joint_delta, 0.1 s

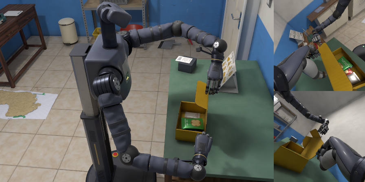R joints 20 33 -5 69 128 -86 -91, 517 -235 970, 17 83 -53, 11 52 85, 0, tips 21 44 80, 18 48 125, 6 43 74, -10 41 66, -22 39 60. L joints 97 20 -94 70 129 -70 -50, 554 -7 1113, -11 1 -99, 11 99 0, 66, tips 15 -7 125, 21 -87 126, 4 -88 125, -12 -87 122, -28 -89 109. Torso joints 762. Base. Camera 382 -1200 1987, -14 79 -60, 99 13 -6

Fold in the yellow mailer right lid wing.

R500500500499500499500500t500500500i500500500m500500500r500500500l500500500 L500500500499499501500501t500501500i500501500r500500500l500499500 B500500500
